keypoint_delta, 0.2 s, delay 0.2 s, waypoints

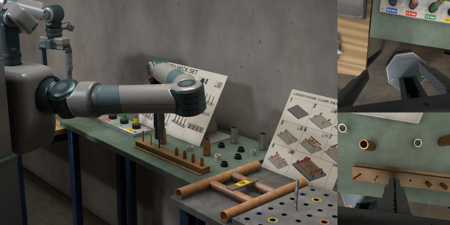R -40 684 1969, 0 100 0, 63 0 -77, 3. L -470 516 2252, 0 100 0, 83 0 -55, 128. Base. Camera 757, 0 29 96, 100 1 0

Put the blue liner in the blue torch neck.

R494411509504501496498501503 L500500500500500500500500500 B499500500
